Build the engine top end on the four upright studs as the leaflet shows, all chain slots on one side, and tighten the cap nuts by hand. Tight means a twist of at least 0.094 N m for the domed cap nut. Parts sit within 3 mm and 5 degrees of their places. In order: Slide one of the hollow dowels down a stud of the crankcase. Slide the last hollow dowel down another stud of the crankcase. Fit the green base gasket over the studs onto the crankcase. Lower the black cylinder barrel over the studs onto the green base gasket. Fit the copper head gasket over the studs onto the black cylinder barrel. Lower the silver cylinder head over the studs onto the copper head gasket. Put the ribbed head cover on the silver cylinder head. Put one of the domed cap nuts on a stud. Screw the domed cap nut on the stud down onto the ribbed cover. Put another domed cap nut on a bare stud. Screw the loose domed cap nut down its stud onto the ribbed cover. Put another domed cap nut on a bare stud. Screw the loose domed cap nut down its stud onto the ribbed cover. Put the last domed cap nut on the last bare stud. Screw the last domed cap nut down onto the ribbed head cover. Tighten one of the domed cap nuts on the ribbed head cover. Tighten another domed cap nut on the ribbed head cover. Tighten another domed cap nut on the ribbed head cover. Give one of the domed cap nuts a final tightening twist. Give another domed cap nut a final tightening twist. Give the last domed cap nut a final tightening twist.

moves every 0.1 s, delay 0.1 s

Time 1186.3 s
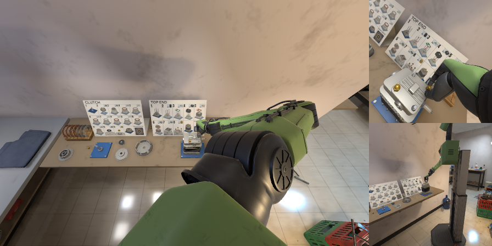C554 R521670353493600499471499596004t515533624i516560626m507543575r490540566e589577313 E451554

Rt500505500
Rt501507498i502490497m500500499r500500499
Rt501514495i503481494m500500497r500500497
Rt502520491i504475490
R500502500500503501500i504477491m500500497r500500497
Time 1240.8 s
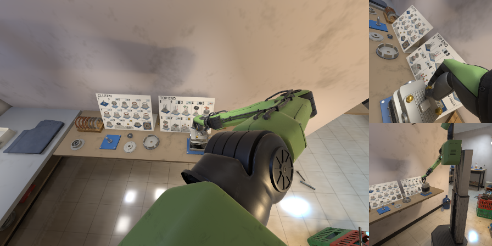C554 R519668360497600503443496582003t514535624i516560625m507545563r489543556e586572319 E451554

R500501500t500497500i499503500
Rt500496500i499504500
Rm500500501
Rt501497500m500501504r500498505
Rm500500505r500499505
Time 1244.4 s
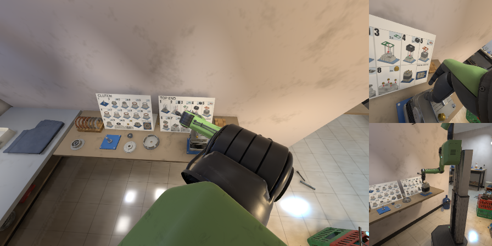C554 R516668362495600503576502565010t516529625i515565626m506544574r490540566e560618300 E451554

R507499475
R518500482502500499500
R523501492502500497500
R517499508503500497500i500496499
R506500520502501497500i500499500
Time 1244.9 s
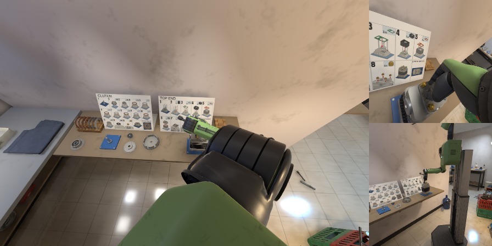C554 R523668358497600507576498565010t515529625i515565626m506544574r490540566e567615299 E451554

R492501523500500499500
R481500518498500502500
R477499507498500504500t508503500
R481500495498500504500t510506499
R493501481498500502500t503502500
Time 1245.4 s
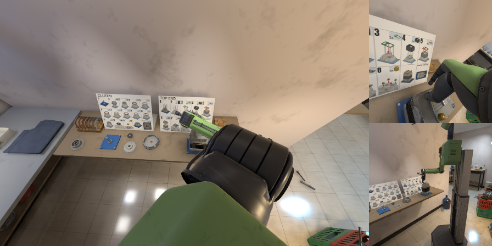C554 R516668362495600504576502565011t516529624i515565626m506544574r490540566e560618301 E451554

R507499476t500501500
R517499482502500499500t499500500
R524501491502500497500
R517500507503500497500i500496499
R507500520502501497500
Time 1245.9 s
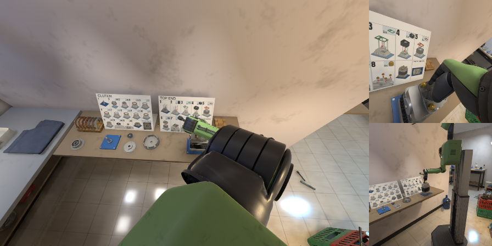C554 R523668358497600506576498565010t516529624i515565626m506544574r490540566e567615299 E451554

R492500524500500499500
R481500519498500502500
R477500507498500504500
R480499494497500504500t511507500
R493500481t503503500
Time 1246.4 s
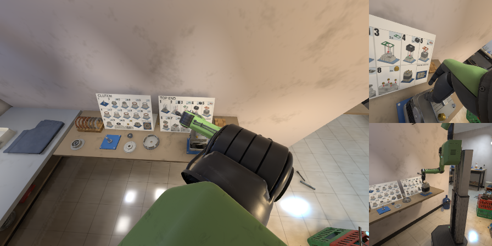C554 R516668362495600503576502565011t515529624i515564625m506544574r490540566e560618301 E451554

R507500476t500501500
R518500482502500499500t499499500
R525501490502501496500t499499500
R517499507503500496500
R506500520502500497500
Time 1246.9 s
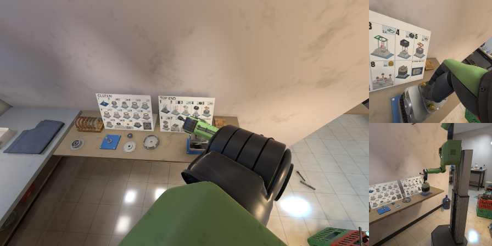C554 R523668358497600506576498565011t516529624i515565626m506544574r490540566e567615299 E451554

R492501524500500499500
R482501519499500502500
R477499507498500504500t507504500
R481499494497500504500t509508500
R493500481t503503500
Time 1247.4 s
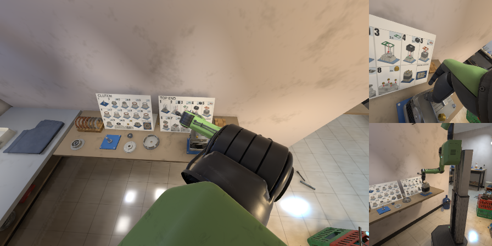C554 R516668362495600504576502565011t515529625i515565625m506544574r490540566e560618301 E451554

R507500476t500501500
R518500482501500499500t499499500
R524501491502501496500
R517499507503501497500
R506500520502500498500
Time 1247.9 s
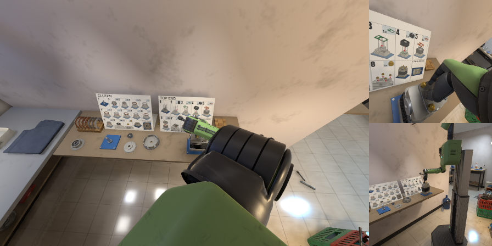C554 R523668358497600506577498564011t516529625i515565626m506544574r490540566e567615299 E451554

R492500524
R482500519498500501500
R478500506498500503500t508504500
R480500494497500504500t510508499
R493500481t503503499
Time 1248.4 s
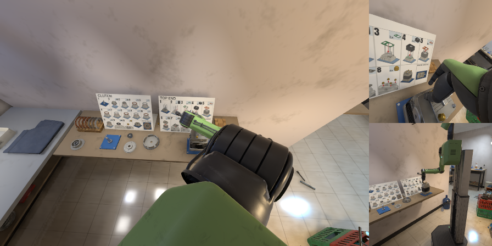C554 R516668362495600503576502565011t516529625i515565625m506544574r490540566e560618301 E451554

R506499476t500501500
R518500482502500499500t498499500
R524501491502501497500
R517499507503501496500
R507500520502500497500
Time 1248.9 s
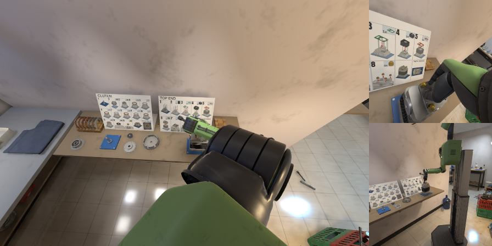C554 R523668358497600506577498564011t515529624i515565626m506544574r490540566e567615299 E451554

R492501524500500499500
R481500519498500502500
R477499506498500504500t508503501
R481499494498500504500t511507500
R493501481498500502500t503503500
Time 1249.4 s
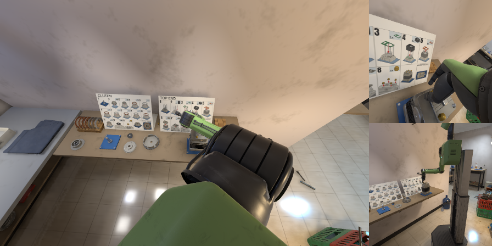C554 R516668362495600504576502565011t515528625i515565625m506544574r490540566e560618301 E451554

R507500476t500501500
R518500482501500499500t499500500
R524501491502501497500
R517499508503500497500i500496499
R506500520502500497500i500499500
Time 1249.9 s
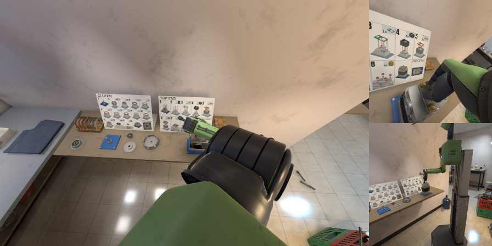C554 R523668358497600506576498565010t516529625i515565625m506544574r490540566e567615299 E451554

R492500524500500499500
R482500518498500502500
R477500506498500504500t508503500
R480500494497500504500t511507500
R493500482t503503500
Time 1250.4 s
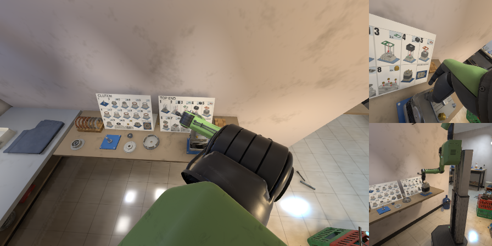C554 R516669362495600503576502565011t516528625i515564626m506544574r490540566e560618301 E451554

R506499477t500501500
R516500485501500499500
R520502494502501497500t499499500
R512500501t499499500i500494499
Ri500499500
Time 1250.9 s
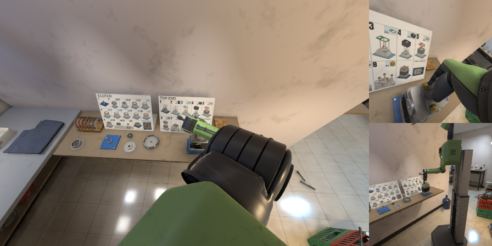C554 R521669357496600505576499564010t516529625i515565626m506544574r490540566e566616299 E451554

hold
hold
hold
hold
hold
